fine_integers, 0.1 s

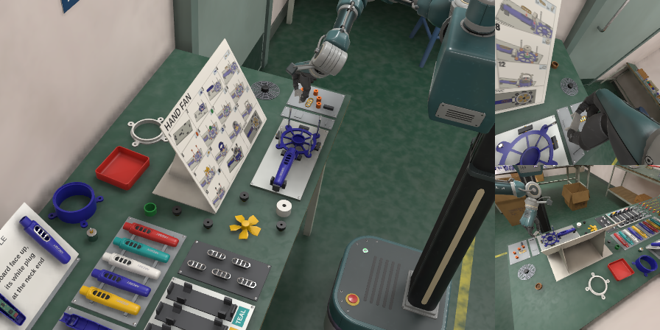R 454 -102 887, 0 0 -100, 65 -76 0, 18, tips 15 25 124, 15 70 125, 6 45 63, -10 42 56, -22 41 51. Base. Camera 197 1239 1963, 20 -67 -72, -94 -34 5
45393,-10218,88710,29442,10872,18,1779,1489,2469,12420,1511,7016,12512,626,4479,6294,-1039,4231,5609,-2185,4150,5111,0,0,0

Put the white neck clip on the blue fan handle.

44783,-7388,89164,28395,13403,13,232,1610,4156,12012,1724,5347,12103,627,4481,6285,-1062,4256,5579,-2114,4062,5172,-12,14,-1
